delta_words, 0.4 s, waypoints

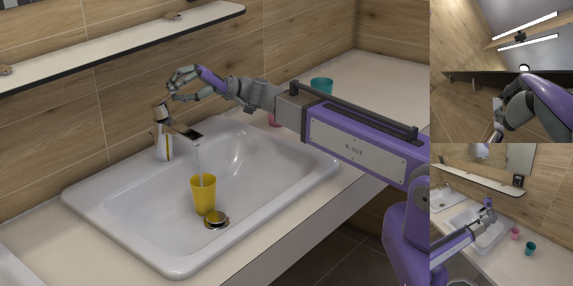R -130 538 1243, -92 31 -25, -30 -95 -8, 15, tips 12 34 121, 21 64 123, 4 64 123, -12 65 120, -28 67 108. Camera 1662, -3 48 87, 100 6 0

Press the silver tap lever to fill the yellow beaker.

R right 18 down 34 near 18 tipright 1 open 2t503497501i501499499m500500500
